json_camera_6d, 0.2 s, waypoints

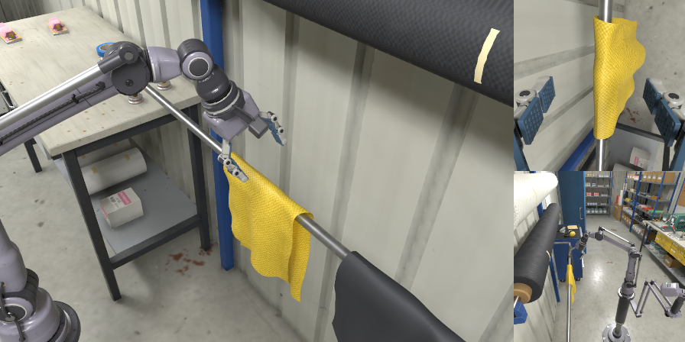R 8 -25 827, 42 60 68, -71 68 -15, 88. Camera 1753, 0 -78 -63
{"arm": {"position": [0.008, -0.025, 0.827], "rotation": [0.558, 0.422, -0.714, -0.714, 0.682, -0.155], "gripper": 0.088}}

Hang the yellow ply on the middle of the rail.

{"arm": {"position": [0.008, -0.025, 0.828], "rotation": [0.559, 0.422, -0.714, -0.715, 0.682, -0.156], "gripper": 0.091}}
